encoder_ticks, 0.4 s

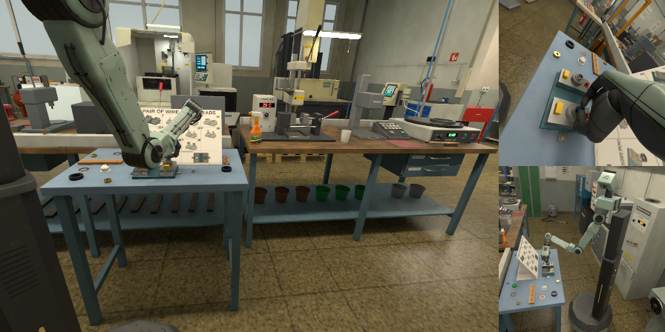R joints -23 18 94 40 -110 -81, 462 292 936, 2 1 -100, -47 88 0, 2, tips 23 40 128, 24 69 131, 8 53 79, -13 50 70. Torso joints 733. Base. Camera -128 -625 1320, 74 56 -37, 61 -79 5
1788,2252,3122,2499,798,1125,2,23,40,128,24,69,131,8,53,79,-13,50,70,733,0,0,2048

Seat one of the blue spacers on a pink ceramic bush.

1789,2251,3118,2498,802,1121,0,23,43,127,24,66,129,8,53,78,-13,50,70,733,0,0,2048
